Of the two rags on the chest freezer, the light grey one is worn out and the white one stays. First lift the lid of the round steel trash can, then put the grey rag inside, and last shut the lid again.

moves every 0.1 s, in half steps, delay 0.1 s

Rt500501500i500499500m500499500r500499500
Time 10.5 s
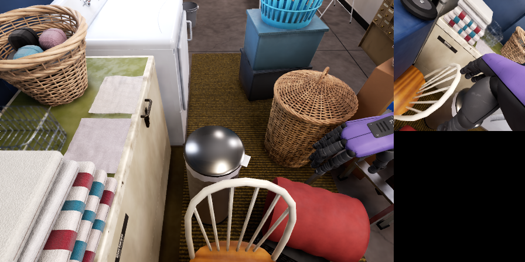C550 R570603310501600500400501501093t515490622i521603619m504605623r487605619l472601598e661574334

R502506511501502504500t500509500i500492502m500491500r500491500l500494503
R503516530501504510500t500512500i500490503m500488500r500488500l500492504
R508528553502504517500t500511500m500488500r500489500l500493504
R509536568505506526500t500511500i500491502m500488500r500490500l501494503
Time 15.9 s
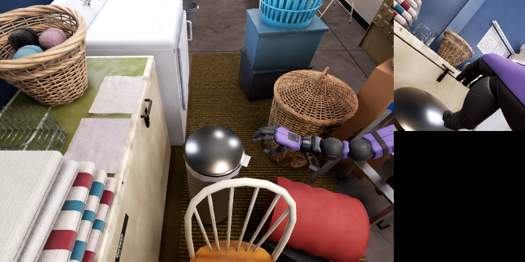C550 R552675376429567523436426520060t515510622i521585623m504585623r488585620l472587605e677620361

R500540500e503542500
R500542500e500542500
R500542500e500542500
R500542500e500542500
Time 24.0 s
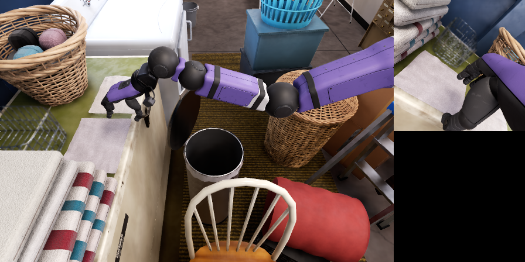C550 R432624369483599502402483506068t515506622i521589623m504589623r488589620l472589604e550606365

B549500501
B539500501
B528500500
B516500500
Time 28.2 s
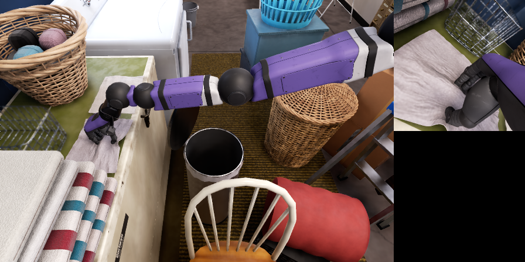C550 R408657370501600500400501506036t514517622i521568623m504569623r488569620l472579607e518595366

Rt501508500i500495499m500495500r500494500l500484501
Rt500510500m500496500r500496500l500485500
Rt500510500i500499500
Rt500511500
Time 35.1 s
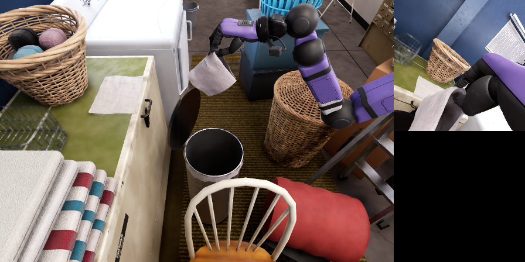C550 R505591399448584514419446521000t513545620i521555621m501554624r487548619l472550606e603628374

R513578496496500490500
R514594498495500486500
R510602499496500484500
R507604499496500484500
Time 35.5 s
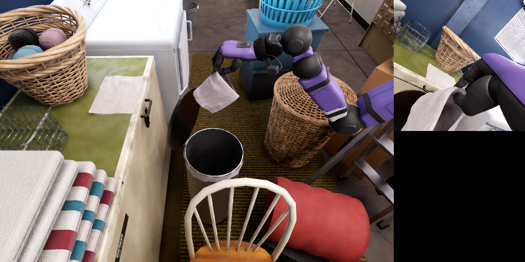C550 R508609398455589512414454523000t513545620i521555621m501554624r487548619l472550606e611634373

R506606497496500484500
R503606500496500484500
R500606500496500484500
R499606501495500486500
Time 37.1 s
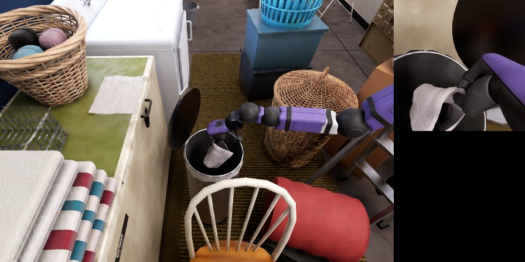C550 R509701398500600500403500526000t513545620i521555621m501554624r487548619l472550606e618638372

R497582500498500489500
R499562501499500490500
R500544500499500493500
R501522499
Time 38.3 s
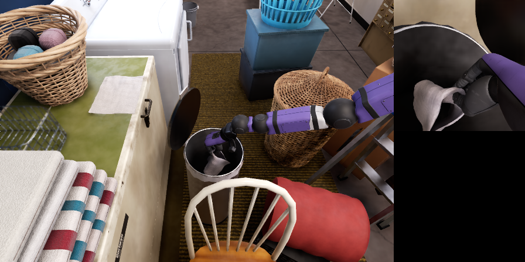C550 R510718398508600498404509526000t513544620i522556621m503556624r487554620l471555607e606630375

Rt502483502i499512501m501510499l500510500
Rt500492501i499505500m500503499r501504500l501505500
Rt500498500i500501500m500499499
Rt500501500i500499500l501501500
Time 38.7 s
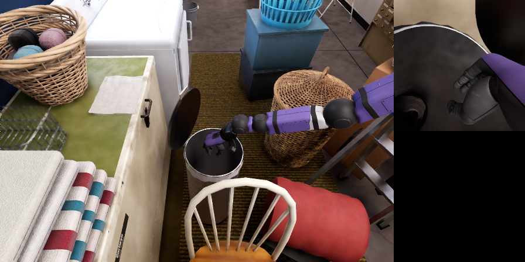C550 R510718398508600498404509526024t515528622i521567623m504567623r488566620l472568608e606630375

hold
Rl500501500
Rl500500499
Rl500499500
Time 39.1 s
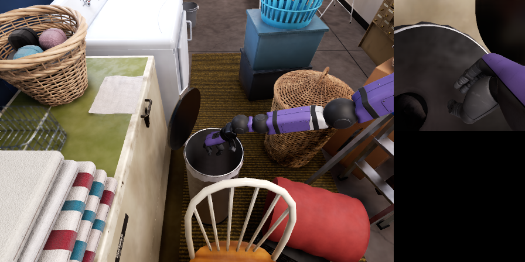C550 R510718398508600498404509526022t515529622i521566623m504566623r488567620l473569608e606630375

Rl500499500
hold
hold
R497502500l500501500
hold
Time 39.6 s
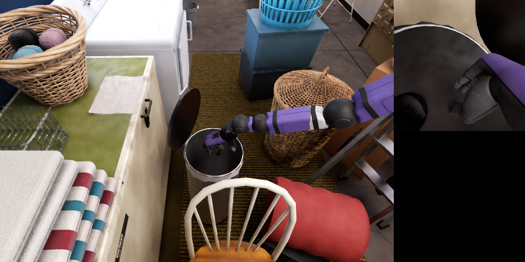C550 R510718398508600498404509526022t515529622i521566623m504566623r488567620l473568608e606630375

hold
R501500499
hold
R500492500t500494500i500506500m500506500r500506500l500506500
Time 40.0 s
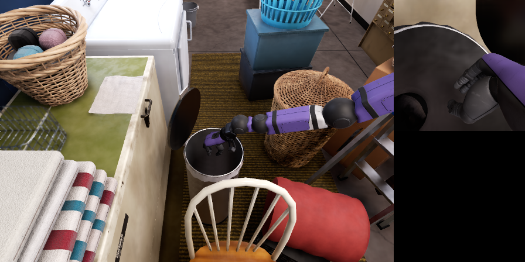C550 R509718397508600498404509526022t515529622i521566623m504566623r488567620l473568608e605630375

R500474500501500504500m500507500
R500450500503500509500
R503428500502500511500l500502500
R499410501504500516500
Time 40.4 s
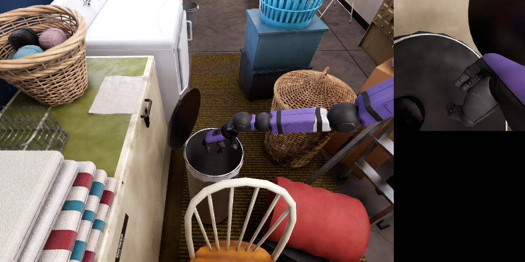C550 R509711397504600499403505526034t515523622i521572623m504572623r488572620l472574608e610633374

R499398501505500517500
R497394500505500517500
R493390501505500517500
R489390505504500516500
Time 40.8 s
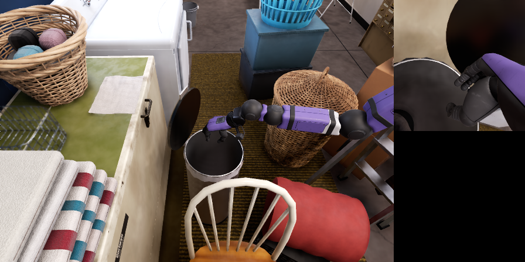C550 R508689398492600502404491526034t515523622i521572623m504573623r488573620l472575608e620639372

R486390505502500514500
R483390505504502513500
R480392505504502510500
R477394505504502510500
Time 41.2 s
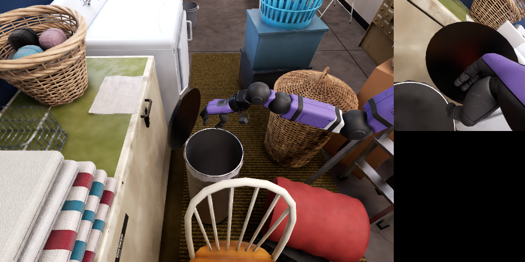C550 R505665399482598506405481526034t515523622i521572623m504573623r488573620l472575608e620640371

R474394508502502511500
R473394506502502511500
R474394508502502511500
R469400510503502509500
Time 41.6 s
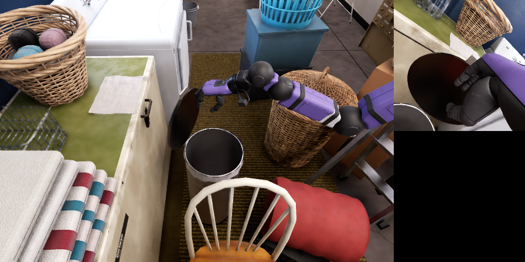C550 R499643401474596508408473527034t515523622i521572623m504573623r488573620l472575608e613636372

R453418517501502504500
R437442523499502499500
R430470533499502493500
R432490533497500491500
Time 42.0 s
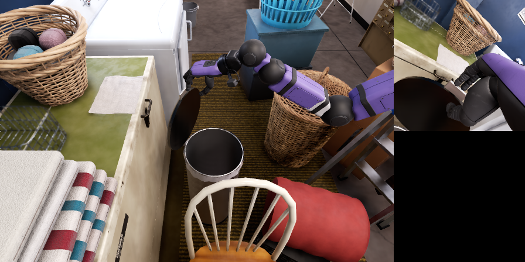C550 R488627405473596508409471528034t515523622i521572623m504573623r488573620l472575608e601627375

R445498524499500493500
R464498517499500496500
hold
hold
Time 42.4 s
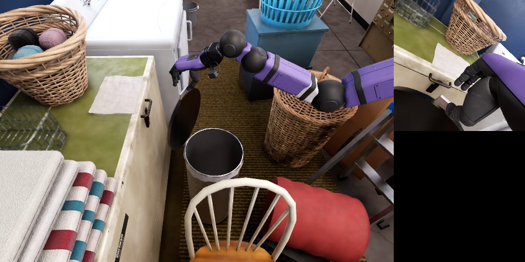C550 R478626410477597507407476529034t515523622i521572623m504573623r488573620l472575608e591615379

R501502499
hold
R499508501
R499524501
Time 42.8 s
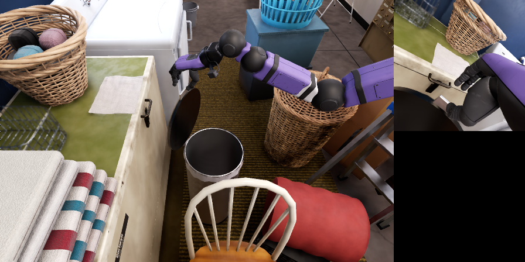C550 R478627410477597507407476529034t515523622i521572623m504573623r488573620l472575608e591615380

R498538504500502500500
R498544504
R503542500
R519534494501500504500
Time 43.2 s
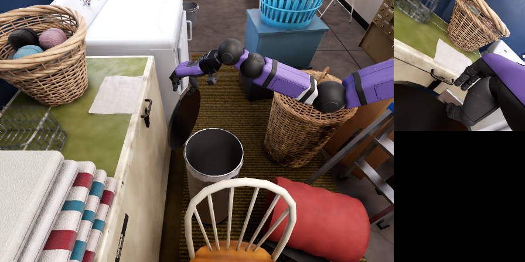C550 R478635410477597507407476529034t515523622i521572623m504573623r488573620l472575608e592616379

R533522486501500507500
R546516479501500507500
R552508476503500509500
R563512471504500510500
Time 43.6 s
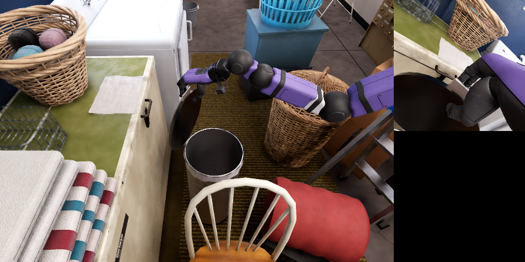C550 R485639407472596509409471529035t515523622i521573623m504573623r488573620l472575608e599624377

R575518466504500513500
R583524460504500513500i500499499
R588534459505500514500
R591548459505498514500
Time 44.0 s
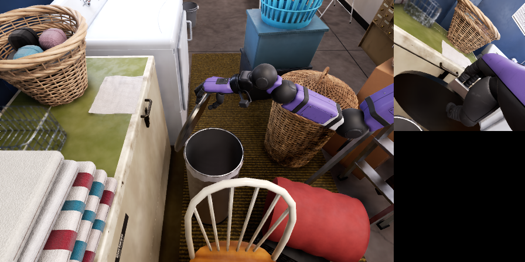C550 R501642400464592511412462528035t515523622i521572623m504573623r488573620l472575608e616637371

R589560461505498517500
R583570463505500517500
R578578463505500517500i500500501
R571584464505500517500
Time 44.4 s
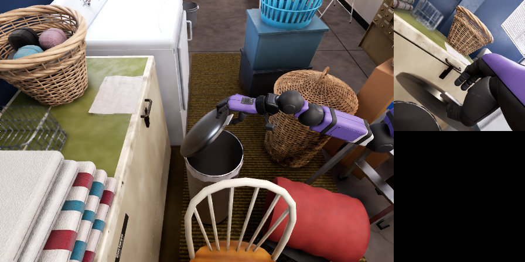C550 R519655391453587515417450526035t515522622i521572622m504573623r488573620l472575608e641648364

R565590470505500517500
R557596474505500517500
R550600478505502517500
R542604480505502517500
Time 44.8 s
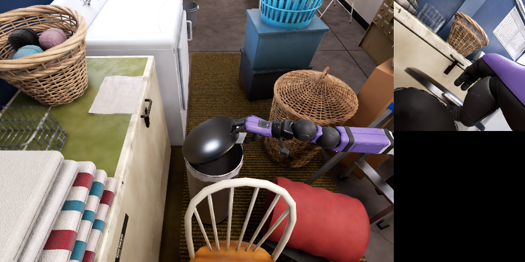C550 R532675385442580518424439524036t515522622i521572623m504573623r488573620l472575608e663650361

R532606484505502517500
R523602489505502517500
R514592492504500516500
R506574495504500513500
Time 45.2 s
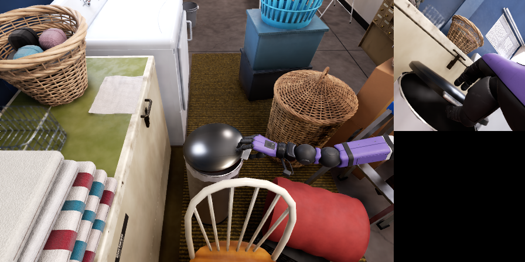C550 R538697382433571522432430522036t515522622i521572623m504573623r488573620l472575608e669650361

R503552497503502509500t500502500
R500530497501502504500
R499516499
R499508501500500500500
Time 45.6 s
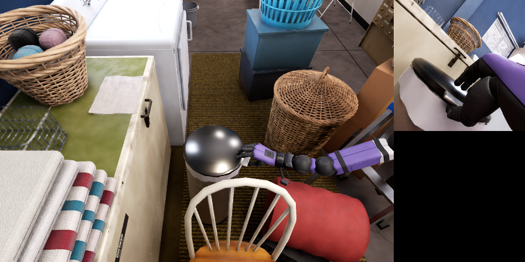C550 R539707381430567524437426522036t515522622i521572623m504573623r488573620l472575608e663650361

R499506501
R499506501
R499506501t500502499
R500506500
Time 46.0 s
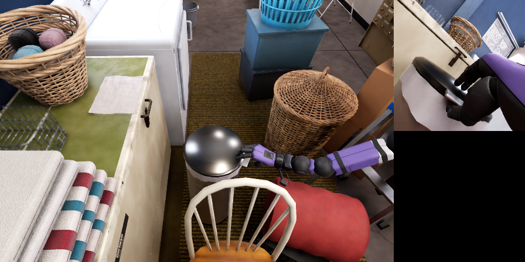C550 R539708381430567524437426521034t515523622i521572623m504573623r488573620l472575608e662650361

Rt500499500
R500504500
Ri500500499m500499500
Ri500499499
hold
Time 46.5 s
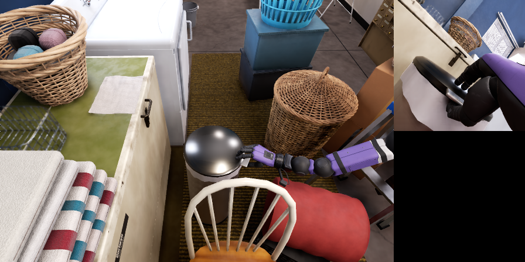C550 R539708381429567524437425521036t515523622i521573623m504573623r488573620l472575608e661650361

R506502497t500493500i500506500m500506500r500507500l500507499
R522502491t500484500i500517500m500513500r500516500l500514497
R539498486t500480501i500521499m501525500r500520500l500516495
R550492480500498500500t500474500i500524496m500525500r500525499l500516494
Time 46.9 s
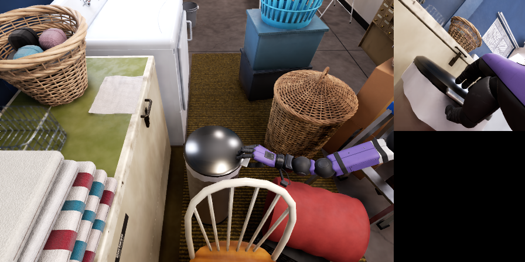C550 R541709381430567524437426522049t515516622i521580623m504579623r488580620l472582606e663650361

R553482478i500515496l499514493
R550464478m500508500r500510499
R546450479r500504500
R542444483m500501500
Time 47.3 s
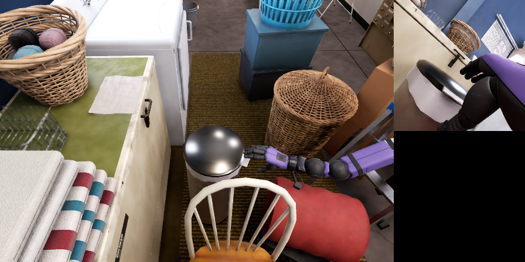C550 R551705376430567523436426521093t515491622i521603619m504604623r488604619l472600599e675649363

R534446484
R526458487
R516472491
R507486496
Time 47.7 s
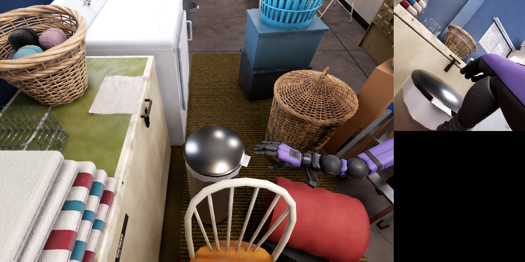C550 R559694373430567523436426521093t515490622i521604619m504605623r488606619l471601598e685646369

hold
hold
hold
hold
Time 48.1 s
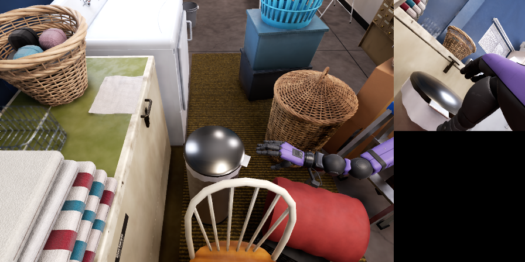C550 R560692372430567523436426521093t515490622i521604619m504605623r488606619l471602598e686646370

hold
hold
hold
hold
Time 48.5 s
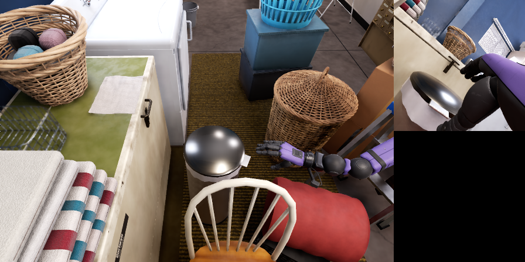C550 R560692372429567523436426521093t515490622i521604619m504605623r488606619l471602598e686646370

hold
hold
hold
hold
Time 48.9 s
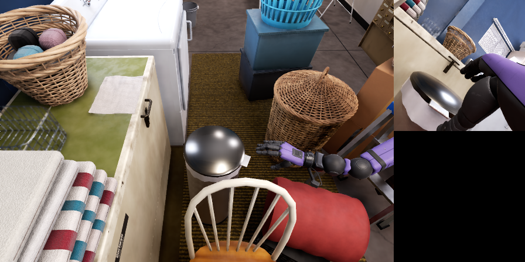C550 R560692372429567523436426521093t515490622i521604619m504605623r488606619l471602598e686646370

done
